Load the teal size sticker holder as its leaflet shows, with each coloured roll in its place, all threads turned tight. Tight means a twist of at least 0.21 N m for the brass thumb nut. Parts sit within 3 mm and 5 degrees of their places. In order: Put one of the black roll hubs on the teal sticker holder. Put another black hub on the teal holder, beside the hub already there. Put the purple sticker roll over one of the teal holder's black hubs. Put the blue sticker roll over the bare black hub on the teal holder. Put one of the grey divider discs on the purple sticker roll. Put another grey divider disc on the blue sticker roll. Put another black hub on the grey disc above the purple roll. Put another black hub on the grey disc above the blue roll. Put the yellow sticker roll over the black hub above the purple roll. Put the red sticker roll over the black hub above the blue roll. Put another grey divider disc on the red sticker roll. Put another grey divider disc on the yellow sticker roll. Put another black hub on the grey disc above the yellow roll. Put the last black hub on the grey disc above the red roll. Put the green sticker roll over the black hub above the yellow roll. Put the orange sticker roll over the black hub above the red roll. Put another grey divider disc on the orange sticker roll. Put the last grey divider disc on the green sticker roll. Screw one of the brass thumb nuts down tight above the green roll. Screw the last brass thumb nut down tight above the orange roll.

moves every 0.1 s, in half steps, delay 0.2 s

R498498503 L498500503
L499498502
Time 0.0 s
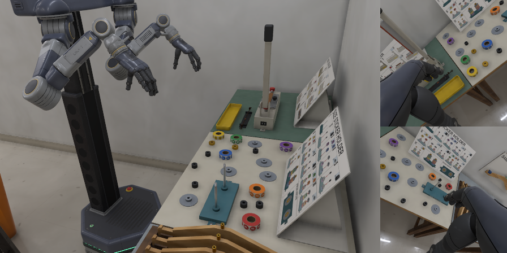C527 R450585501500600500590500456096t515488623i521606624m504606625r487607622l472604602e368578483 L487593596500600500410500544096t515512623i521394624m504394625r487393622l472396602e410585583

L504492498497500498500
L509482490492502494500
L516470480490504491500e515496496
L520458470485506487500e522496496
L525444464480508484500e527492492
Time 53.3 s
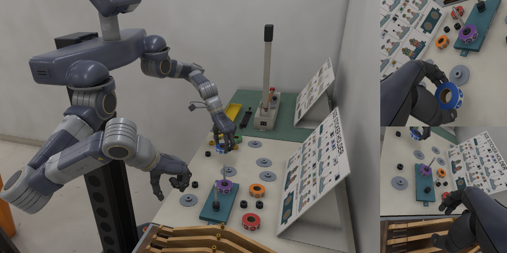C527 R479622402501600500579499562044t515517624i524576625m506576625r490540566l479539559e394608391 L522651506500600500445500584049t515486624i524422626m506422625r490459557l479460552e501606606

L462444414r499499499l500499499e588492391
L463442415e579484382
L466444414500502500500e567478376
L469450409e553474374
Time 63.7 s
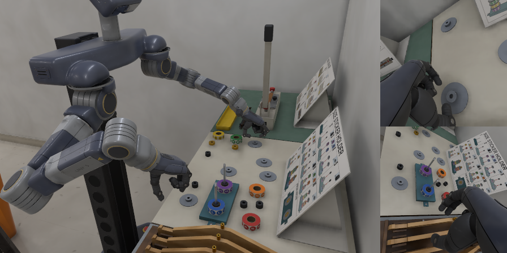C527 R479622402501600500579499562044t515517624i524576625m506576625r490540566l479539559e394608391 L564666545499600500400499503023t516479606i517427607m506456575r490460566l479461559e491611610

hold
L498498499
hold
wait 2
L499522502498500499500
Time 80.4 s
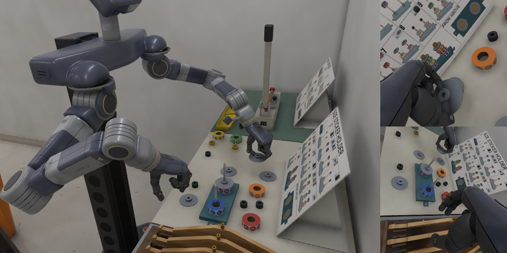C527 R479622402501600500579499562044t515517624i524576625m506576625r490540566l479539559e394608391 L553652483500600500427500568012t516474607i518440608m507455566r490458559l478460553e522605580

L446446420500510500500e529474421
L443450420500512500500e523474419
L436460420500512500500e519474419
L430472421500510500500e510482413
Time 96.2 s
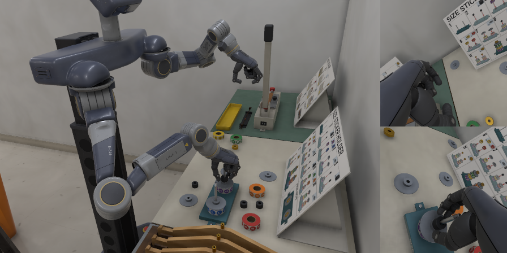C527 R520654461500600501591499540039t515519624i524573625m506573625r490542558l478541553e443620395 L550596533500600500403500523023t517480607i516426608m506456574r490460566l478461560e510583606

R498442499m501501500r500500503l500500503
R497432501r500500502l500500502e531462487
R499432497r500500502
R517470482500498500500
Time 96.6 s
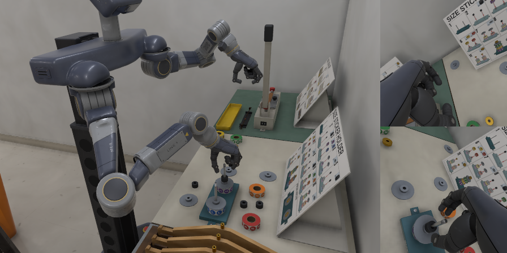C527 R521642461500600500591499540043t515517624i524576625m506576625r490541563l478540557e448615393 L550596533500600500403500523023t517480607i516426608m506456574r490460566l478461560e510583606

R534514467r500500502l501500501
R550540454500498500500r500499501
R559548448l500499501
R561554449500498500500l500499501e506506506
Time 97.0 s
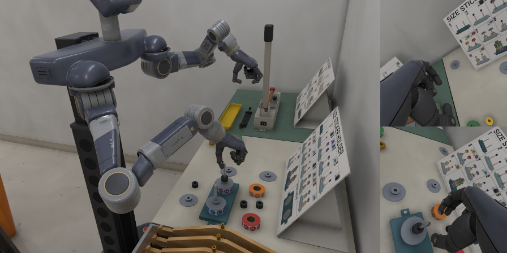C527 R528642455500600500591500542044t515517624i524576625m507576625r490541566l479540559e449613393 L550596533500600500403500523023t517480607i516426608m506456574r490460566l478461560e510583606

R557556454e512504508
R552554458499498497500e515506510
R548550465499496497500
R539542471
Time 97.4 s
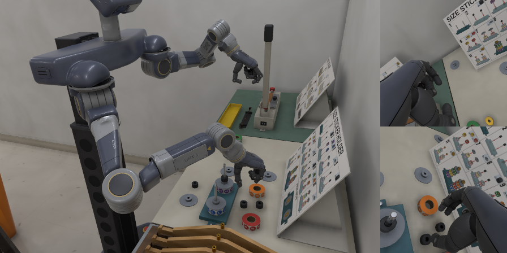C527 R541654445500600500590500543043t515517624i524576625m507576625r490540566l478539560e451614394 L550596533500600500403500523023t517480607i516426608m506456574r490460566l478461560e510583606

R528530480
R513516487
R502504497
hold
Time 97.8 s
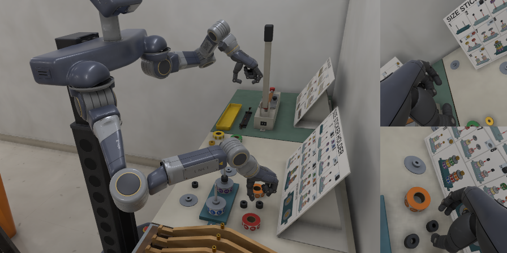C527 R548661441500600500590500544043t515517624i524576625m507576625r490540566l478539560e454615397 L550596533500600500403500523023t517480607i516426608m506456574r490460566l478461560e510583606

hold
hold
hold
R497522501500498500500t500505500i499495500m500495500
R496542499
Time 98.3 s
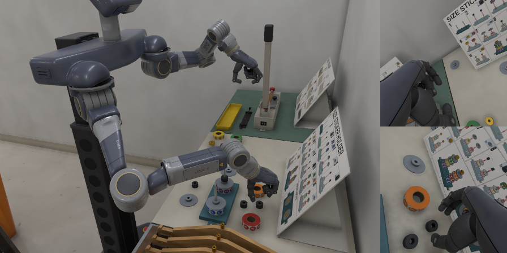C527 R548661441501600500590499544044t515517624i524576625m507576625r490540566l478539560e454616397 L550596533500600500403500523023t517480607i516426608m506456574r490460566l478461560e510583606

R496540499499500502500t500505500i500495500m500495500
R497526501t500505500i500495500m500495500
R497514501t500504500i500495500m500495500
Rt500504500i500495500m500495500
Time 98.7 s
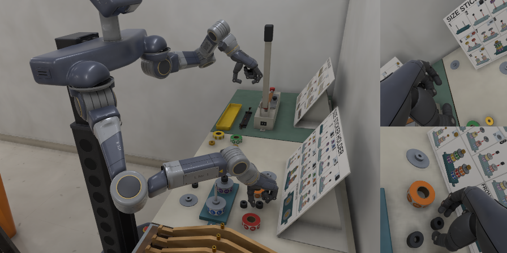C527 R548668441500600500589500545034t515522624i524571625m507571625r490540566l478539560e453619399 L550596533500600500403500523023t517480607i516426608m506456574r490460566l478461560e510583606

Rt500505500i500495500m500495500
Rt500505500i500495500m500495500
Rt500505500i500495500m500495500
Rt500502500i500495500m500495500
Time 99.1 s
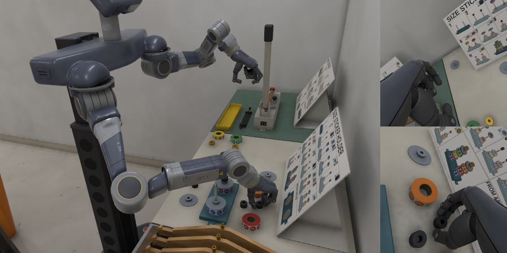C527 R548670441500600500589500545022t515527625i524564625m507565625r490540566l478539560e453619399 L550596533500600500403500523023t517480607i516426608m506456574r490460566l478461560e510583606

Rt500504499i500498499m500498499
Rt501511497i499496499m499496498r500501498l500500498
R497498501t501518494i499494497m499494496r500500497l501500497
R497490501t501518494i499493497m499493496
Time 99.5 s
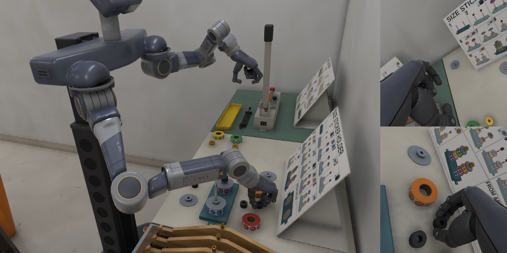C527 R548670441500600500589500545018t515528625i524561625m507562626r490540566l478539560e453619399 L550596533500600500403500523023t517480607i516426608m506456574r490460566l478461560e510583606

R498480499501502498500t501518495i499491497m500491497r500500497l501501497
R498466499t502516495m500491497r500500497e504482491
R496452499l501501498
R479444495500496500500r500500497l500500498
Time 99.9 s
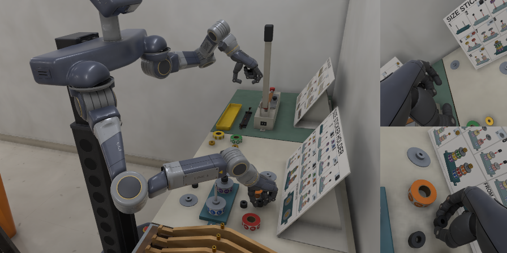C527 R548667441500600500590500544016t515531624i524562625m506562625r490540562l479539556e453617398 L550596533500600500403500523023t517480607i516426608m506456574r490460566l478461560e510583606

R458444491502494501500
R441434484502494501500i498491497r500501497l500500498
R430426482500494500500e452478468
R423424482500494500500e447474467
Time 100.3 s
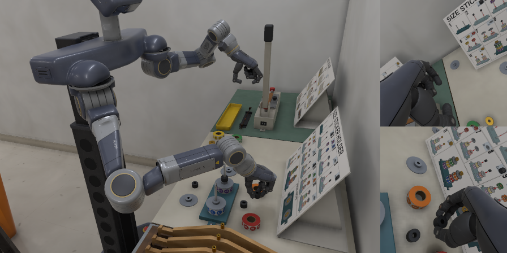C527 R542655439500600501589500546016t515531624i525561625m506562625r490540559l479540554e447614393 L550596533500600500403500523023t517480607i516426608m506456574r490460566l478461560e510583606

R418430486501494503500r500501498l500501499
R415444491
R416460496500498500500
R426478503r499501499l500501499
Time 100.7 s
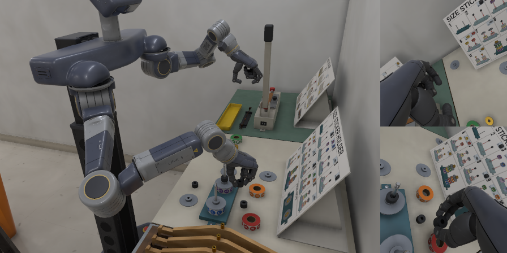C527 R525639435500600500587499550016t515531624i524561625m506562625r490541557l479540552e435610387 L550596533500600500403500523023t517480607i516426608m506456574r490460566l478461560e510583606

R442490504e455502499
R469496503e478496497
R489498502
hold
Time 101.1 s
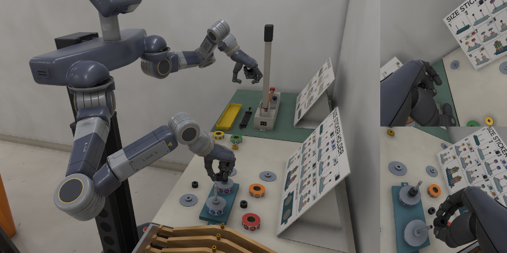C527 R511635435501600500586499550016t515531624i524561625m506562625r490542556l478542551e425611386 L550596533500600500403500523023t517480607i516426608m506456574r490460566l478461560e510583606

hold
R499508502499500502500
R499516502
R499516502
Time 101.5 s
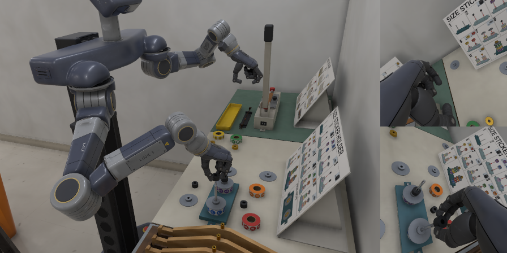C527 R511635435500600500586500550016t515531624i524561625m506562625r490542556l478542551e425611386 L550596533500600500403500523023t517480607i516426608m506456574r490460566l478461560e510583606

R499512502
R497510501
R498510499
R498514499
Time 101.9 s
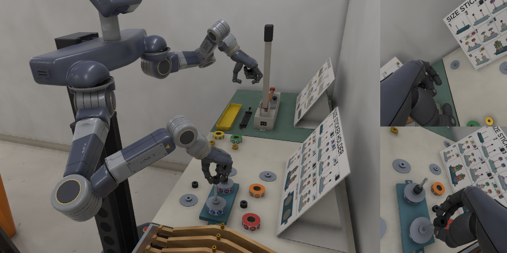C527 R511639436500600500586500550016t515531624i524561625m506562625r490542556l478542551e424613387 L550596533500600500403500523023t517480607i516426608m506456574r490460566l478461560e510583606

R497522501
R497536501
R497548501
R499556502
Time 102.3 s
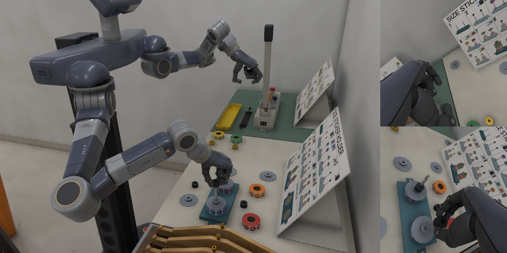C527 R511643435500600500586500550016t515531624i524561625m506562625r490542556l478542551e422616389 L550596533500600500403500523023t517480607i516426608m506456574r490460566l478461560e510583606

R499554502e488520514
R497538501
R497518501
R497506501
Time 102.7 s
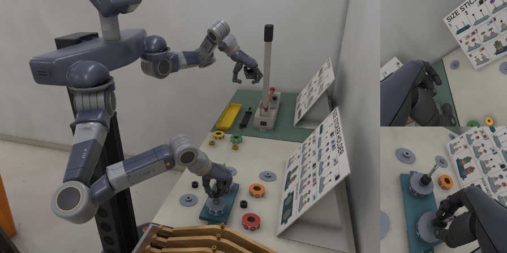C527 R511655435499600500586501550016t515530624i524561625m506562625r490542556l478542551e419620392 L550596533500600500403500523023t517480607i516426608m506456574r490460566l478461560e510583606

hold
hold
hold
hold
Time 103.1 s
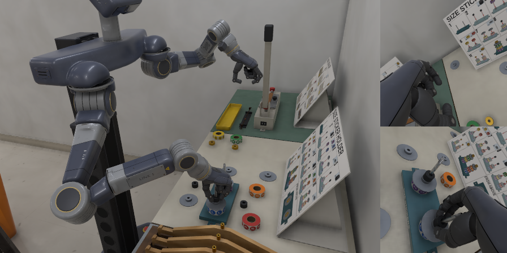C527 R511656435500600500586500550016t515530624i524561625m506562625r490542556l478542551e419621392 L550596533500600500403500523023t517480607i516426608m506456574r490460566l478461560e510583606

hold
R499498502
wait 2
Rt501513496i498493498m500494497r500501500
R499496502t500504499i499498499m500498499r500501500
Rt500499500i500501500m500501500r500499500
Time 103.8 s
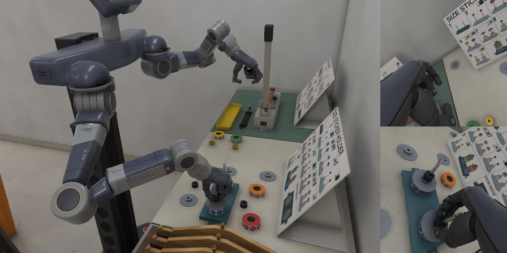C527 R511656435500600500586500550016t515530624i524561625m506562625r490542556l478542551e419621392 L550596533500600500403500523023t517480607i516426608m506456574r490460566l478461560e510583606

R497496501t500498500i501502500m500502500r500499500
R497496501t500497500i501503500m500503500
R497494501t500496500i500504500m500504500
R499482502t500489500i500512500m500513500r500500503l500498504
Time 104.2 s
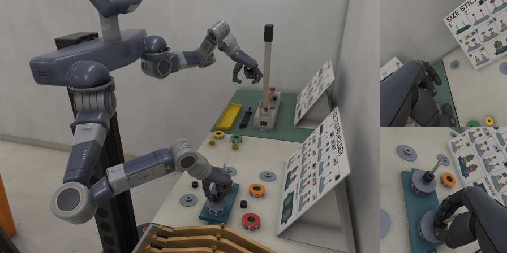C527 R511656436500600500586500550020t515528624i524563625m506563625r490542556l478542551e419620392 L550596533500600500403500523023t517480607i516426608m506456574r490460566l478461560e510583606

R500468500t500482500i499520500m500520500r500499503l500499503
R498454499t500477500i500525500m500523500r500499507l501498506
R497442501t500483500m500517500l501500503
R497432501i500509500l500500503
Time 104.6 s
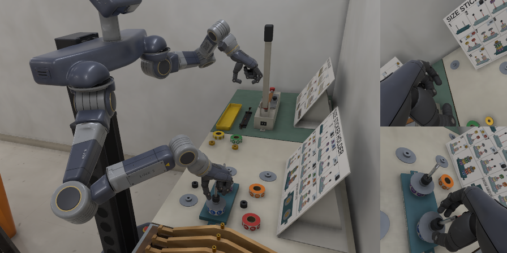C527 R511651435500600500586500550049t515515625i524578625m506579625r490541559l478540554e421618390 L550596533500600500403500523023t517480607i516426608m506456574r490460566l478461560e510583606

R500428507r500499503l500500502e527460477
R511446534r500500502e546466482
R522470568r500500502e569478494
R527484593l501500501e587486503
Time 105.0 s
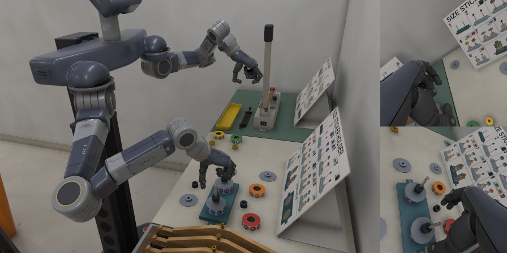C527 R511636437500600500587500550076t515501624i524592625m506592625r490540564l478540558e428611386 L550596532500600500403500523023t517480607i516426608m506456574r490460566l478461560e510583606

R527486603500498500500r500500501e598486513
R525492606e600490524
R519500607e596494533
R514510608e591498544
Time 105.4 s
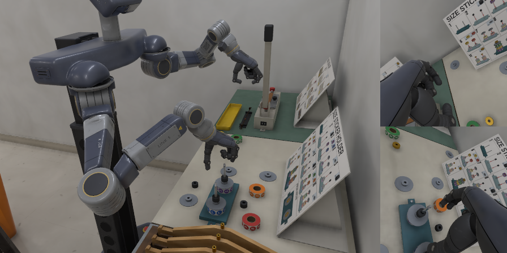C527 R517633457499600500586501551076t515501624i524592625m506592625r490540566l479540559e449607390 L550596533500600500403500523023t517480607i516426608m506456574r490460566l478461560e510583606

R512516607e585502553
R508522607e580506561
R505526607501498498500e572510565
R503528606e564510570
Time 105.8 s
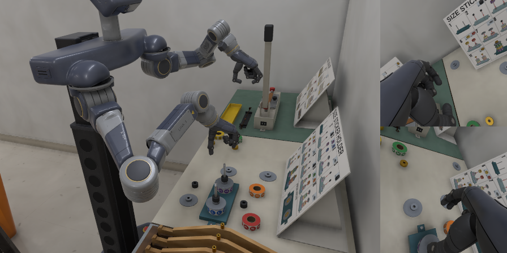C527 R520635481499600500586501551076t515501625i524592625m506592625r490540566l479540559e468607401 L550596533500600500403500523023t517480607i516426608m506456574r490460566l478461560e510583606

R503532603e558510575
R501534602e551512578
R500534604e546510582
R500534604e540508587
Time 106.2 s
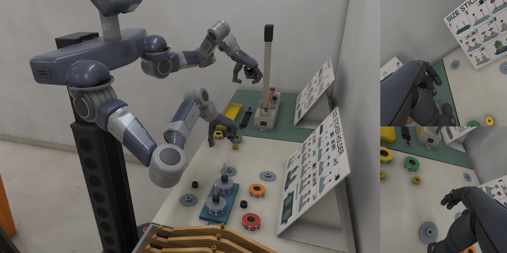C527 R521642504499600500586501552076t515501625i524592625m506592625r490540566l479540559e481609418 L550596533500600500403500523023t517480607i516426608m506456574r490460566l478461560e510583606

R503532603e533506590
R503530603501498498500e528504591
R504530602e522500592
R506528603e516496595
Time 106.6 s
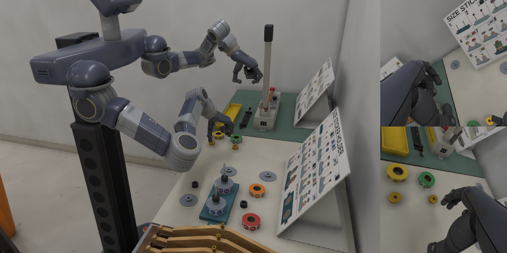C527 R521650527499600500585501552076t515501625i524592625m506592625r490540566l479540559e489610439 L550596533500600500403500523023t517480607i516426608m506456574r490460566l478461560e510583606

R507526604e509494598
R508526599e503492596
R506522591e496490589
R506516574e493490575
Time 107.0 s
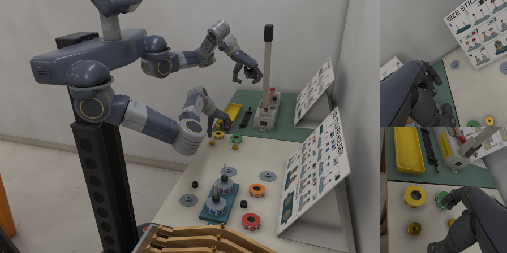C527 R522657550499600499585501553076t515501625i524592625m506592625r490540566l479540559e490609460 L550596533500600500403500523023t517480607i516426608m506456574r490460566l478461560e510583606

R505512554
R503504528
hold
R499498497
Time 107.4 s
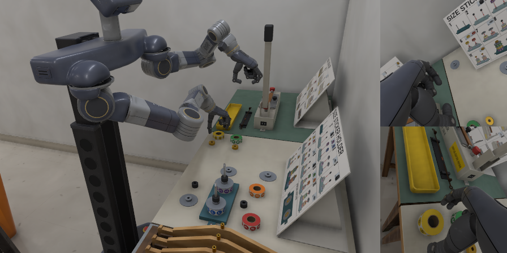C527 R523661565500600499585501553076t515501625i524592625m506592625r490540566l479540559e489607473 L550596533500600500403500523023t517480607i516426608m506456574r490460566l478461560e510583606

hold
hold
hold
hold
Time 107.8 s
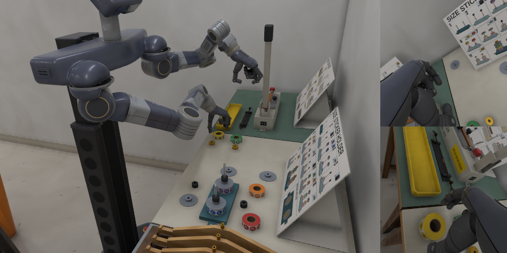C527 R523661566500600500585500553076t515501625i524592625m506592625r490540566l479540559e489607473 L550596533500600500403500523023t517480607i516426608m506456574r490460566l478461560e510583606

R499500497
hold
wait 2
R497518498t500504500i500495500m500495500
R496538495
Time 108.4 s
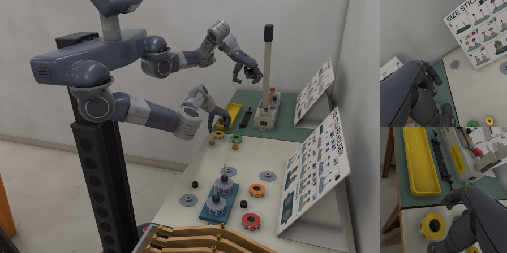C527 R524661565500600500585500553076t515501625i524592625m506592625r490540566l479540559e489607473 L550596533500600500403500523023t517480607i516426608m506456574r490460566l478461560e510583606

R495538497t500504500m500495500
R497524498t500504500i500495500m500495500
R498510499t500504500i500495500m500495500
Rt500504500i500495500m500495500
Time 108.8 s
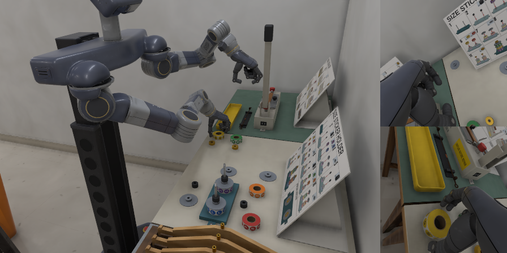C527 R523668565500600500585500553067t515505625i524587625m506587625r490540566l479540559e487611473 L550596533500600500403500523023t517480607i516426608m506456574r490460566l478461560e510583606

Rt500504500i500495500m500495500
Rt500504500i500495500m500495500
Rt500504500i500495500m500495500
Rt500504500i500495500m500495500
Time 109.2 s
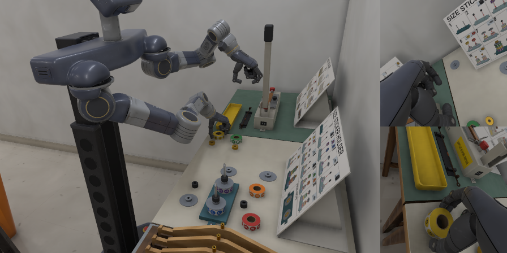C527 R524668565500600500585500553056t515510625i524581625m506581626r490540566l479540559e487611473 L550596533500600500403500523023t517480607i516426608m506456574r490460566l478461560e510583606

Rt500499500i500495500m500499500
Rt500504500i499498500m500498500
Rt501512499i499496499m500496498r500500498l500500499
Rt501519498i499494499m500492498r500500497l500500497
Rt501519498i499493499
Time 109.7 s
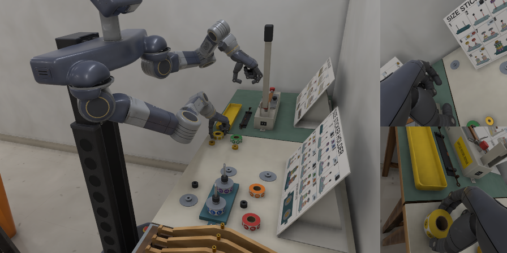C527 R523668565500600500585500553052t515510625i524577626m506577626r490540566l479540559e487611473 L550596533500600500403500523023t517480607i516426608m506456574r490460566l478461560e510583606

R497492501t501519498i499490499m500490498r500500497
R497482501r500500497l501501498
R498464499l501501498
R497452493r500500497l501501498e513478492
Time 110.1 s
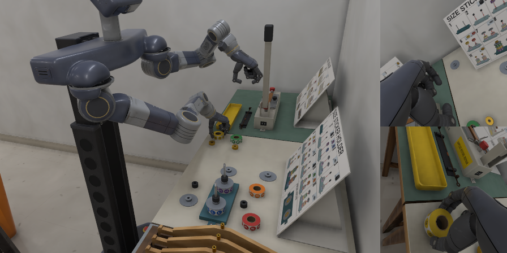C527 R523668565500600500585500553049t515513625i524577626m506577625r490540562l479540556e487610473 L550596533500600500403500523023t517480607i516426608m506456574r490460566l478461560e510583606

R497456469t501519497l500500498
R496466442r500501497l500500498
R495470417
R496466403r500501498l500501498e505504407
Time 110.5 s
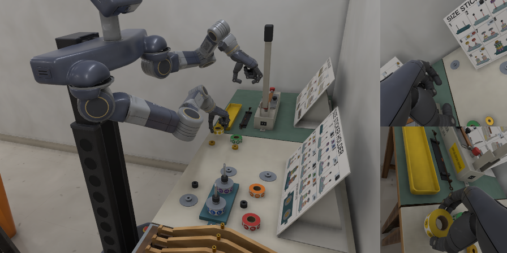C527 R523659561500600500585500553049t515512625i524576626m506577625r490540559l479541553e490608466 L550596533500600500403500523023t517480607i516426608m506456574r490460566l478461560e510583606

R494464397e500500403
R493466396e493502403
R493466396r500501499e486502406
R493462396e479498409
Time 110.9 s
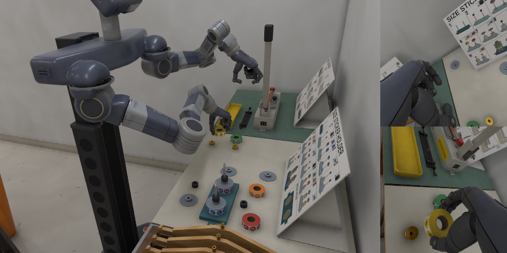C527 R523652540501600501585499553049t515513624i524576626m506577625r490541557l478541551e490609445 L550596533500600500403500523023t517480607i516426608m506456574r490460566l478461560e510583606

R493462396e474494410
R493462396r499501499e467494413
R494464395e462494414
R494466395e455492417
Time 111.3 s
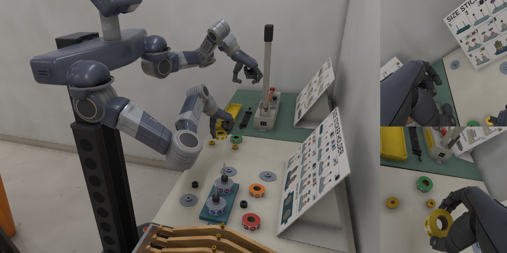C527 R523644518501600500585499552049t515513624i524576626m506577625r490542556l478542551e485609425 L550596533500600500403500523023t517480607i516426608m506456574r490460566l478461560e510583606

R492470393e446494420
R493474392e438496424
R492480391e431498427
R491484392e427500436
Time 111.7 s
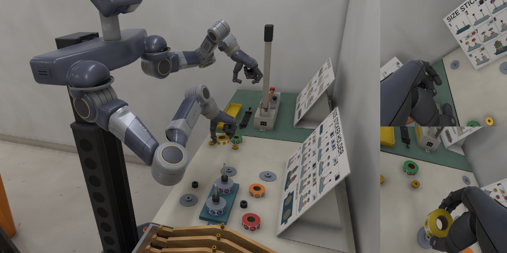C527 R522637495500600500585499553049t515513624i524576626m506577625r490543556l478542551e473608407 L550596533500600500403500523023t517480607i516426608m506456574r490460566l478461560e510583606

R492488398e426500445
R493492406e429500455
R495496422e442500468
R494498441
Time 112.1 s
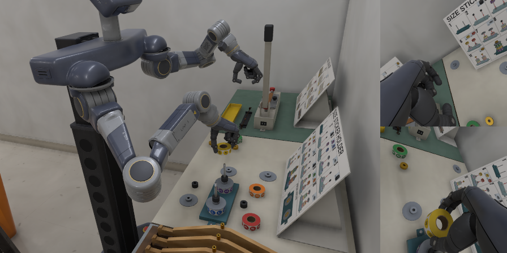C527 R521634472500600500585500553049t515513624i524576626m506577625r490543556l478542551e457608394 L550596533500600500403500523023t517480607i516426608m506456574r490460566l478461560e510583606

R495498468
hold
hold
R499500502
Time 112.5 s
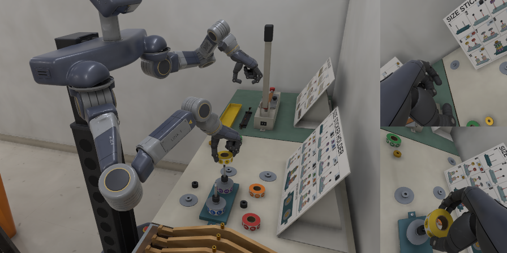C527 R521633461500600500585500553049t515513624i524576626m506577625r490543556l478542551e451609391 L550596533500600500403500523023t517480607i516426608m506456574r490460566l478461560e510583606

R497500501500502500500
hold
R497506501
R499516502
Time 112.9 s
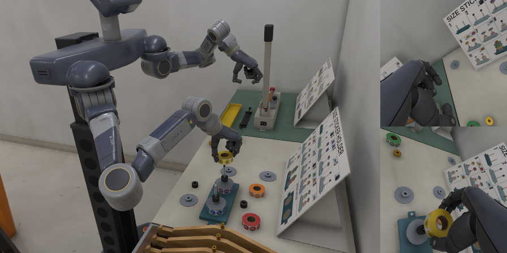C527 R521634461500600500585500552049t515513624i524576626m506577625r490543556l478542551e451609391 L550596533500600500403500523023t517480607i516426608m506456574r490460566l478461560e510583606

R502520501
R500516500
R497510501
R497508501
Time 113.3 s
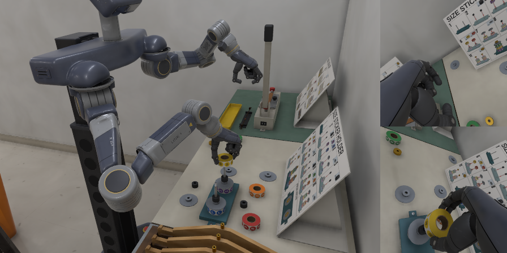C527 R521637461500600500585500552049t515513624i524576626m506577625r490543556l478542551e450611392 L550596533500600500403500523023t517480607i516426608m506456574r490460566l478461560e510583606

R497512501
R498516499
R498524499
R497534501
